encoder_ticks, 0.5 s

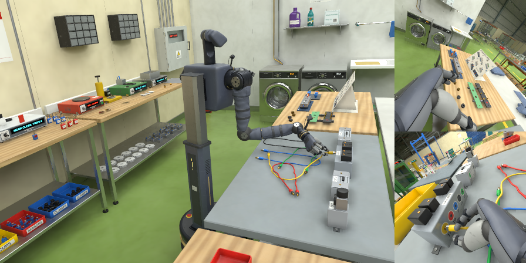R joints 0 -2 56 101 -58 -63 135, 213 -690 58, 30 -81 -50, -94 -35 0, 14, tips 11 27 124, 20 46 120, 4 67 126, -9 40 66, -21 39 60. L joints 47 25 -42 140 18 -90 114, 480 4 386, 38 -81 -45, -91 -42 -2, 96, tips 15 12 123, 21 -106 124, 4 -106 125, -13 -107 122, -28 -104 102. Torso joints 791. Base. Camera -1370 -1366 778, 64 69 -33, 71 -70 -8
2042,2028,2687,3200,1389,1336,3590,14,11,27,124,20,46,120,4,67,126,-9,40,66,-21,39,60,2584,2328,1565,3636,2253,1026,3349,96,15,12,123,21,-106,124,4,-106,125,-13,-107,122,-28,-104,102,791,0,0,2048

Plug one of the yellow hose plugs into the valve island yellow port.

2044,2027,2687,3210,1392,1331,3581,22,15,28,124,23,65,125,7,65,126,-9,40,66,-21,40,59,2584,2328,1565,3636,2253,1026,3349,96,15,12,123,21,-106,124,4,-106,125,-13,-107,122,-28,-104,102,791,0,0,2048
